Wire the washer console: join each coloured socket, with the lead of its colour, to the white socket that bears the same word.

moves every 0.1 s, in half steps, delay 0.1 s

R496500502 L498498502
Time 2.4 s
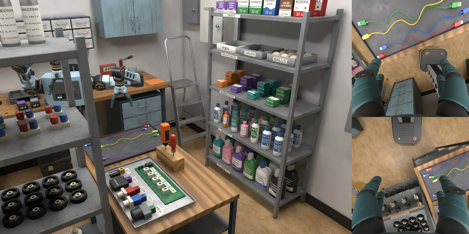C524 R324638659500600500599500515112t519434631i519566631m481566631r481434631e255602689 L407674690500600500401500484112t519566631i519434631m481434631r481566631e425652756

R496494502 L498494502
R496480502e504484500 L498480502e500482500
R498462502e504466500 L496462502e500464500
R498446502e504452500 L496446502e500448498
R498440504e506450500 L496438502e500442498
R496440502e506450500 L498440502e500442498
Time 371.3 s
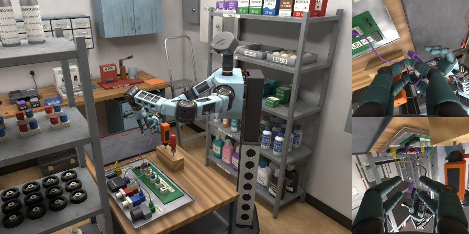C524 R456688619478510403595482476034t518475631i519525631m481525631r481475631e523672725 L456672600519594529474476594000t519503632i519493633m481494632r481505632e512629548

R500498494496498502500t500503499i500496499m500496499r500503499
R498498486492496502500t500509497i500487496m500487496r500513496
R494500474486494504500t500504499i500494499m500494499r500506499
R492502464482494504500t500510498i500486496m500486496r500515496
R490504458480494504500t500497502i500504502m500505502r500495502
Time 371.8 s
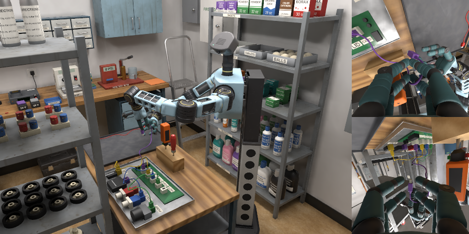C524 R455688617480506402596482479021t518481630i519518629m481517629r481483629e523674721 L456672600519594529474476594000t519503632i519493633m481494632r481505632e512629548

R490502458480494504500m500506502
R492502462482496504500
R496500466486496504500
R498498470t500499500
R500496476
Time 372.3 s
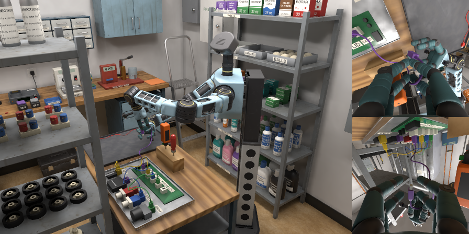C524 R452689606485490402598483487027t518478631i519521631m481522631r481478631e524674702 L455672600519594529474476594000t519503632i519493633m481494632r481505632e512629548

R500496484i500501500
R502496490
R502496496
hold
hold
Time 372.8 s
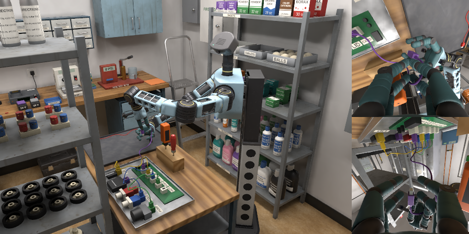C524 R452688603485490402598483487028t518478631i519522631m481522631r481478631e523671696 L455672600519594529474476594000t519503632i519493633m481494632r481505632e512629548

hold
R504498502t500506500i500495500m500495500r500505500
hold
Rt500506500i500495500m500495500
Rt500506500i500495500m500495500r500505500
Rt500506500i500495500m500495500r500505500
Rt500506500i500495500m500495500r500505500
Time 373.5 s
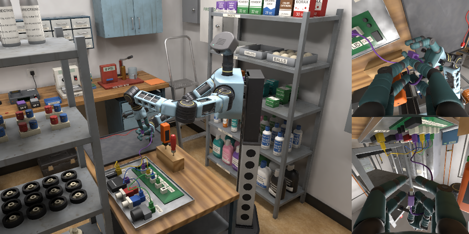C524 R452688603485490402598483487016t518485631i519517631m481517631r481483631e523671695 L455672600519594529474476594000t519503632i519493633m481494632r481505632e512629548

Rt500506500i500495500m500495500r500505500
Rt500506500i500495500m500498500r500502500
Rt500506500i500495500m500500499r500499500
Ri500495500r500500499
Ri500495500
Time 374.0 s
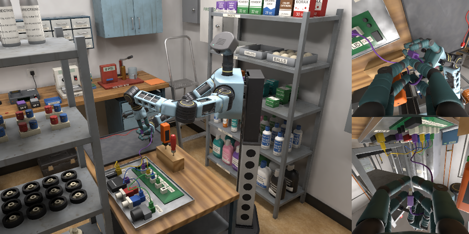C524 R452688603485490402598483487000t518494631i519510631m481514632r481486632e523671695 L455672600519594529474476594000t519503632i519493633m481494632r481505632e512629548

Rt500503499i500497499m500496499r500505499
Rt500504497i500495497m500494498r500507498
Rr500506498
Rt500504498r500506498
Ri500495498
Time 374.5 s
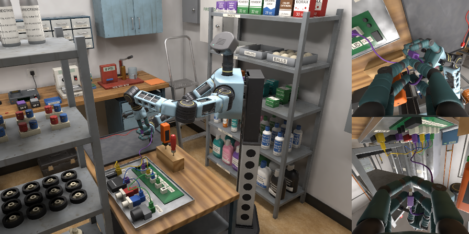C524 R452688603485490402598483487000t518496631i519508631m481513631r481487631e523671695 L455672600519594529474476594000t519503632i519493633m481494632r481505632e512629548

R504496502504502504500 L500498502500504500500
R504496504508502510500 L494496502500512500500
R502496508514502518500 L488492504498520500500
R500496510518502522500i500495498 L486490504496526500500
R500496510522502526500i500496498 L488490506496528500500t500489494i500519490m500515492r500485492
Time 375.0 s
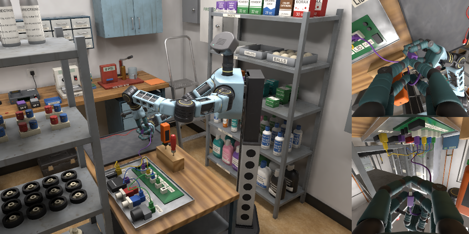C524 R452688603485495401598490485000t518496631i519508631m481513631r481488631e523672698 L454671600522594527482477596000t519503632i519493633m481494632r481505632e510628550

R500496510522504526500 L492492508494530500500t500501497i500505494m500502496r500498496
R500496508522504526500t500503498 L496494510492530502500t500516499i500489497m500487499r500514499
R500496508522502526500 L500496514492530504500t500520499i500483498m500482499r500519499
R500496508522502526500 L504498514490528504500m500484501
R502494508520502526500t500502499 L510502512490524504500
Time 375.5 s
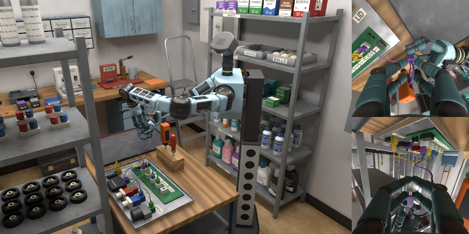C524 R451688605482509402598513483000t518496630i519509631m481513631r481488631e521671705 L452670601526595517505482598020t519519631i519483631m481483631r481517631e505627556

R502494508518502522500 L514506508490520504500
R502494506514502516500 L516510504492516504500i500498500
R502496504508502510500 L512510502496512504500
R502496502504500506500 L508508502498506502500
L506504502
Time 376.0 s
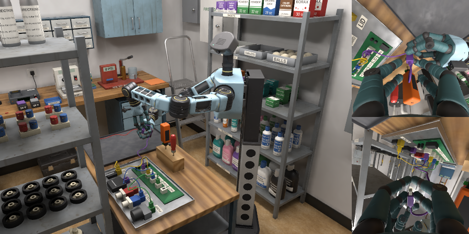C524 R450688606479517404595528484000t518496630i519509631m481513631r481488631e519668710 L454672602525597508519488597032t519524631i519476631m481476631r481524631e505627557

hold
Rt500502499i500497498
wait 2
L506506502498500500500t500496499i500506499m500506498r500495499
L508516504496500498500t500485495i500522492m500523491r500478492
L510524504496498498500t500494498i500510497m500511497r500490498
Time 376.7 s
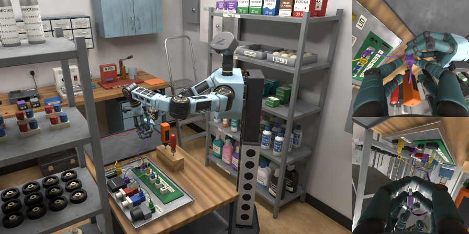C524 R450688606479517404594529485000t518496630i519509630m481513631r481488631e519668710 L455673602525597507519488597028t519522630i519479630m481479630r481522630e505627557

L512526504496498498500t500502502i500496502m500495502r500503502
L510522504t500507503i500487504r500511504
L508516502t500505502i500487504
L506508502i500494501
Li500499500
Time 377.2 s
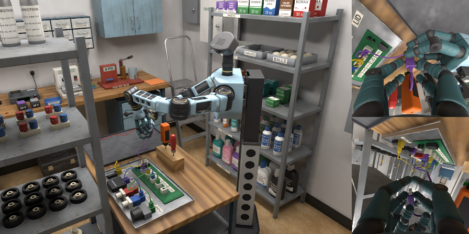C524 R450688606479517404594529485000t518496630i519509630m481513631r481488631e519668710 L456678603526596505518490598026t519521631i519479631m481480631r481520631e505629557

L504500502i500501500
hold
Lt500495500i500505500m500505500r500495500
hold
Lt500495500i500505500m500506500
Lt500495500i500505500m500506500r500495500
Lt500495500i500505500m500505500r500495500
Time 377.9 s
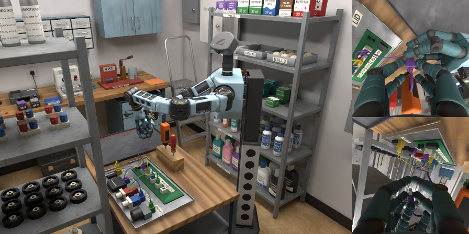C524 R450688606479517404594529485000t518496630i519509630m481513631r481488631e519668710 L456679603526596505518490598021t519518631i519481631m481482631r481518631e505629557

Lt500495500i500505500m500506500
Lt500501500i500500499m500506500r500495500
Li500500499m500506500r500495500
Lm500506499
Lm500506500r500495500
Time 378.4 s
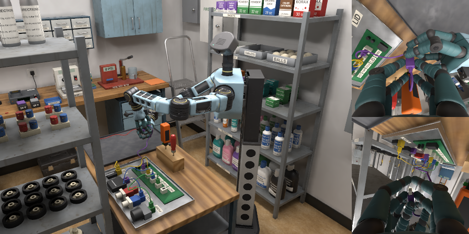C524 R450688606479517404594529485000t518496630i519509630m481513631r481488631e519668710 L456679603526596505518490598016t519515632i519483631m481489631r481512631e505629557

Lr500495500
Lt500499500i500499500r500495500
Lt500492497i500510497m500510495r500490495
Lt500479490i500530485m500529480r500472481
Lt500469481i500544469m500542462r500459464
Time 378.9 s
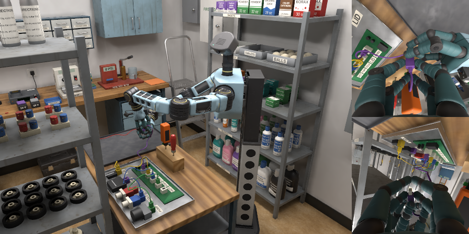C524 R450688606479517404594529485000t518496630i519509630m481513631r481488631e519668710 L456679603526596505518490598013t519514631i519484631m481495631r481507631e505629557

Lt500468479i500545463m500543457r500458459
Ri500497499
Lt500470480m500542458r500459460
hold
hold
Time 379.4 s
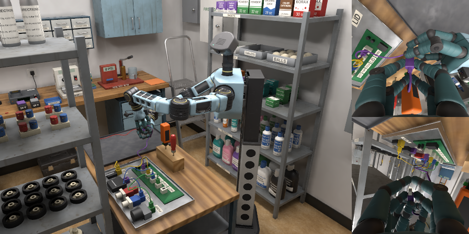C524 R450688606479517404594529485000t518496630i519509630m481513631r481488631e519668710 L456679603526596505518490598010t519512629i519486630m481496631r481505630e505629557

Rt500499500i500498499m500495499r500504499
Rt500491501i500506501m500501500r500498500
Rt500482501i500513501m500508500r500492500
Rt500482500i500515501m500510500r500490500
Rr500491500
hold
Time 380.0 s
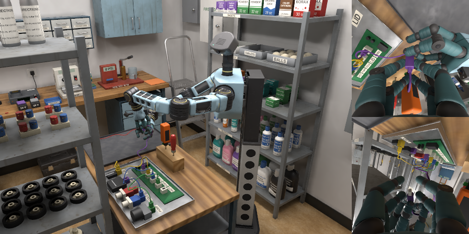C524 R450688606479517404594529485026t518479631i519520631m481520631r481480631e519668710 L456679603526596505518490598010t519511629i519486630m481496631r481505630e505629557

Rt500499500i500502500
Rr500499500
hold
Rt500501500i500499500
R504498506
R506496512 Lt500471481i500545462
R508494524
R512492538
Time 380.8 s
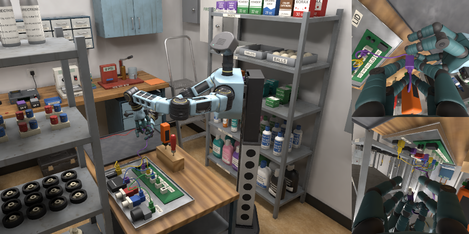C524 R450688606479517404594529484030t518477631i519523631m481523631r481477631e519668711 L456679603526596505518490598010t519511629i519486630m481496631r481505630e505629557

R514488556
R520486570
R522482580502502498500 L500498500500498500500
R524476584504506494500 L498494498500492500500
R520470582508510488500 L492490492502482498500
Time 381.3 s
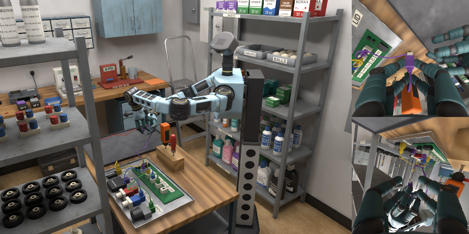C524 R453685621478518404594529483030t518477631i519523631m481523631r481477631e520668725 L456679603526596505517490598010t519512629i519486630m481496631r481505630e505629557

R518462574514516482500e496414590 L488486486502472498500
R516458564518522476500e488376580 L482482480504464496500
R516456560520526474500e486344564 L478480476504460494500
R516456558522526472500 L476478474504456494500
R514454560522526472500 L478478474504456494500
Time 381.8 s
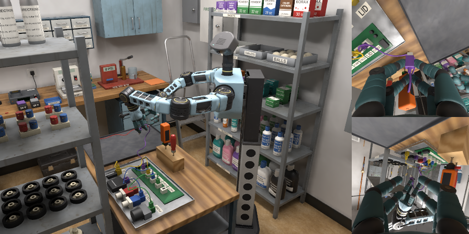C524 R457677636467533412594516471030t518477631i519523631m481523631r481477631e520648744 L452675599527595514493487599010t519512629i519486630m481496631r481505630e505629556

R512454560524528472500 L478480476504456496500
R512454560524528472500 L478480476506456496500
R512454560524528472500 L478480474506456494500t500471482i500545461
R510454560524528470500 L478482472506456494500
R510456562524528470500t500502499i500496499m500497499r500504499 L480486472504456494500
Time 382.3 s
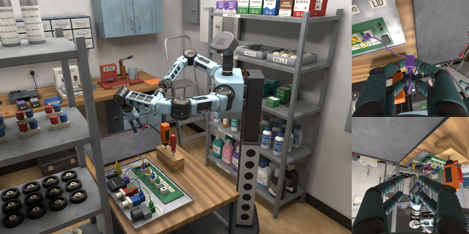C524 R459668649460555427588503453030t518477631i519523631m481523631r481477631e524609745 L446671593524593527458484590010t519512629i519486630m481496631r481505630e506628555

R510458564524530472500t500508498i500487496m500487497r500513496 L480490470504456494500
R512462568524530472500t500503500i500494499m500495499r500506499 L480492468504456494500
R510466576524528472500t500509497i500486495m500486495r500514495 L482494466504456494500
R510472584524528472500t500497502i500506502m500505502r500495502 L482494466504456496500
R508478590524528472500r500493502e530476502 L482494466504456496500
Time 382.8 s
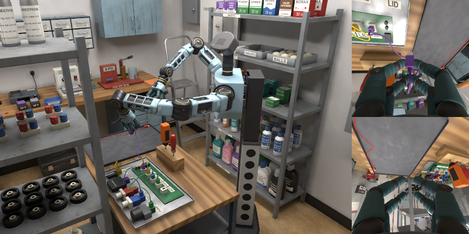C524 R461661663460573445577495436016t518482630i519514629m481515629r481486629e535589741 L441669586518591537432484572010t519512629i519486630m481496631r481505630e507628554

R508480592524528472500r500491503e522490512 L482494466504456494500e504496494
R508482594524528470500t500498500e512502520 L482496468504456494500e504494496
R508480596524528470500e506508522 L482496466504456494500
R508480596524528472500e500514522 L486496462506456496500
R508480594524528472500e496518520 L490498458506456494500
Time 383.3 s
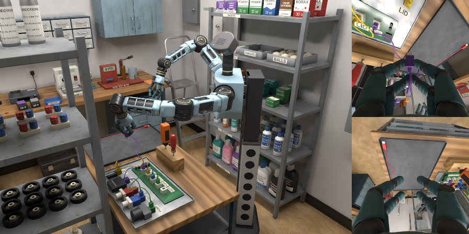C524 R463657686470590469558492419025t518479631i519521631m481521631r481480631e541586744 L436668578507589546410486541010t519512629i519486630m481496631r481505630e508628552

R508482594524530472500e490522516 L494500456504456494500
R508482592524528472500e486524514 L498502454504456494500
R506484590522528472500e482526512 L498504454504456496500
R506486578520524476500e480524508 L500504452504456494500
R506488560516518482500e484520504 L500504452504456494500
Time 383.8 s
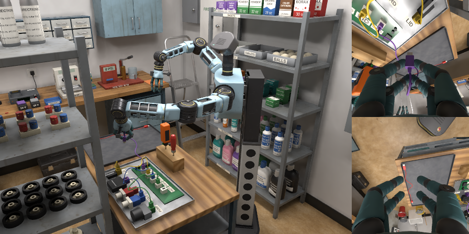C524 R464654705484598488540496409026t518479631i519521631m481521631r481479631e540591749 L434669568496587550401489510010t519512629i519486630m481496631r481505630e513629547

R504492538510510490500 L500504452506456494500
R504496520506506494500 L502504450506456494500
L506506450504458496500
L510510446504462496500t500472483i500545460
L516514444504466496500
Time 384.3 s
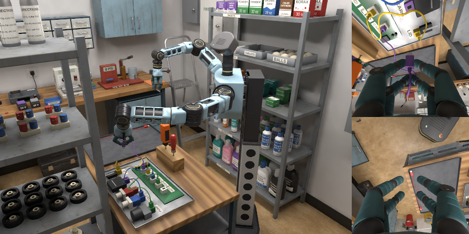C524 R465653713492600497532500405026t518479631i519521631m481521631r481479631e538593750 L433671556481585549404494473010t519512629i519486630m481496631r481505630e519630541

L522516442504468496500
L524516442502470496500
L526516442502474496500
L522514452502478496500
L516512464502482496500
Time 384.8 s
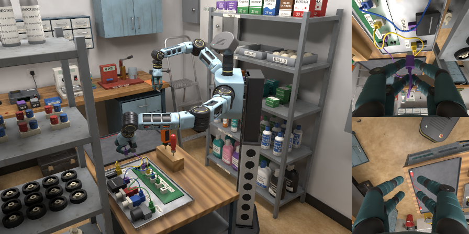C524 R465652713492600497532500405026t518479631i519521631m481521631r481479631e538593750 L438675542473584546413498451010t519512629i519486630m481496631r481505630e527632536

L510506480
L506502490
hold
hold
hold
L504508498502500502500
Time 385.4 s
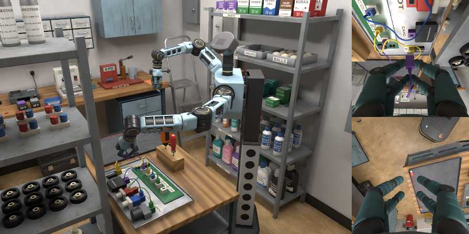C524 R465652713492600497532500405026t518479631i519521631m481521631r481479631e538593750 L439676538471585545416500446010t519512629i519486630m481496631r481505630e529632534

L506518496502500504500
L504534494504500506500
L500546496506500506500
L494550506
L490548518
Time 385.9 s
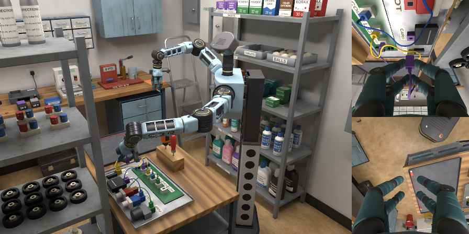C524 R465652713492600497532500405026t518479631i519521631m481521631r481479631e538593749 L439683537469582548416499446010t519512629i519486630m481496631r481505630e530634534

L488544524
L488542524
L490538520
L492534516
L496532510
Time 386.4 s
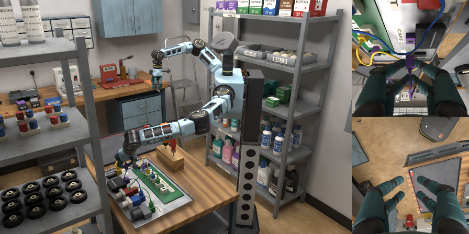C524 R465652713492600497532500405026t518479631i519521631m481521631r481479631e538593750 L436693541468582548416499446010t519512629i519486630m481496631r481505630e527637536

L498528508t500472484i500545459
L500524506
L500520504
L500516504t500469479i500544464
L500512504
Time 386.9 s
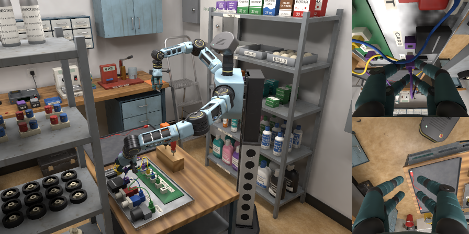C524 R465652713492600497532500405026t518479631i519521631m481521631r481479631e538593750 L435699542468582548416499446010t519512630i519486630m481496631r481505630e525639537

hold
hold
L504498502
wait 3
L502506502
L502516504
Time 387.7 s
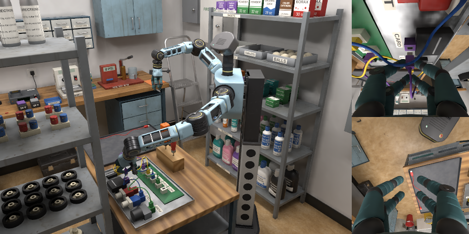C524 R465652713492600497532500405026t518479631i519521631m481521631r481479631e538593750 L434701542468582548416499446010t519512629i519486630m481496631r481505630e524640538

L500522506
L500520506
L500516508
L500514508
L500512506
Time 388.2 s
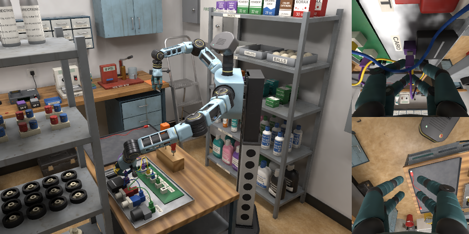C524 R465652713492600497532500405026t518479631i519521631m481521631r481479631e538593750 L434705543468582548416499446010t519512629i519486630m481496631r481505630e523642539

L502510502
hold
hold
hold
hold
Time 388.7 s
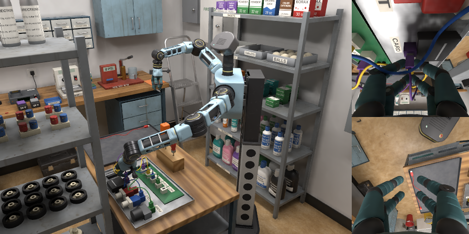C524 R465652713492600497532500405026t518479631i519521631m481521631r481479631e538593749 L434707544468582548416499446010t519511629i519486630m481496631r481505630e522642539

hold
hold
hold
hold
hold
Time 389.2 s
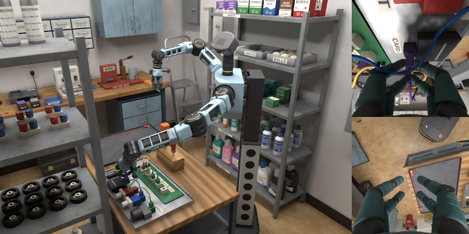C524 R465652713492600497532500405026t518479631i519521631m481521631r481479631e538593749 L434707543468582548416499446010t519511629i519486630m481496631r481505630e522642539

hold
hold
hold
hold
hold
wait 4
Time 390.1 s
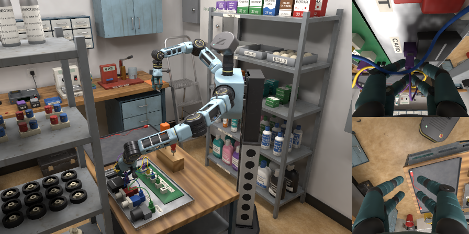C524 R465652713492600497532500405026t518479631i519521631m481521631r481479631e538593749 L434707544468582548416499446010t519511629i519486630m481496631r481505630e522642539

hold
hold
hold
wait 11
L502508502t499467477i500547458m500544452r500456454
L502512502t499466476i500548456m500545450r500456452
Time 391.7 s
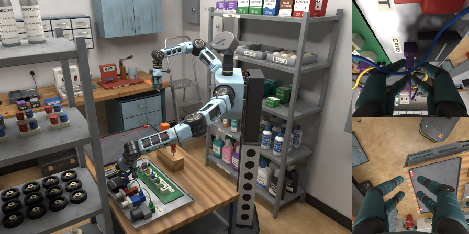C524 R465652713492600497532500405026t518479631i519521631m481521631r481479631e538593749 L434707544468582548416499446010t519511629i519486630m481496631r481505630e522642539

L502518502m500545449
L502522500
L500524500
L502518502
L502512502
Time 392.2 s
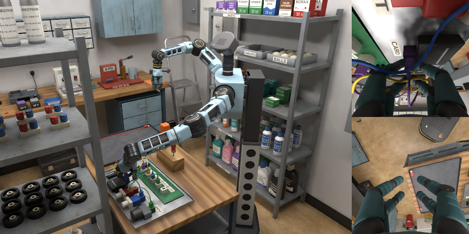C524 R465652713492600497532500405026t518479631i519521631m481521631r481479631e538593749 L434710544468582548416499446009t517511629i519486630m481496631r481505630e521644540

hold
hold
hold
hold
hold
